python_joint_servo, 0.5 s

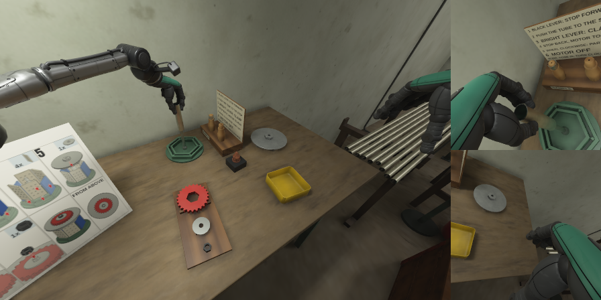R joints 141 94 -107 124 85 -84 31, 410 -356 306, 0 0 -100, 100 0 0, 96, tips 15 -12 123, 21 106 124, 4 106 125, -13 107 122, -28 104 102. L joints 104 32 -100 59 95 -52 9, 698 179 203, 1 -2 -100, -94 33 -2, 17, tips 15 -30 125, 24 -62 125, 5 -63 125, -10 -43 56, -22 -41 51. Torso joints 283. Base. Head 0 36. Camera 125 0 496, 76 0 -65, 0 -100 0
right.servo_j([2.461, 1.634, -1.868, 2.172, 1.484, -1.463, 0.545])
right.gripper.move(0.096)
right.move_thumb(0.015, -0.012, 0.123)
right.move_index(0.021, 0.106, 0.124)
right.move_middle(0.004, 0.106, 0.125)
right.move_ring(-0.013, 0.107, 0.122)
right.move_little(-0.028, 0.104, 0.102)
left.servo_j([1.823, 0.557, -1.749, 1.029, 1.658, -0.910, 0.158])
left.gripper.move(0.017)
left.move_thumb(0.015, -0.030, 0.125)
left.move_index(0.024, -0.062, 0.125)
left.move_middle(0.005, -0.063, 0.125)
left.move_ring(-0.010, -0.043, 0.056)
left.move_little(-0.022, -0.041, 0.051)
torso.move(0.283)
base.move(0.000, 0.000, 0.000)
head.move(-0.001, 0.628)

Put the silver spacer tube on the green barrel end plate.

right.servo_j([2.462, 1.634, -1.866, 2.171, 1.486, -1.465, 0.544])
left.servo_j([1.726, 0.556, -1.819, 1.031, 1.652, -0.760, 0.168])
left.gripper.move(0.002)
left.move_thumb(0.018, -0.048, 0.119)
left.move_index(0.022, -0.052, 0.122)
left.move_middle(0.006, -0.056, 0.122)
left.move_little(-0.021, -0.041, 0.052)
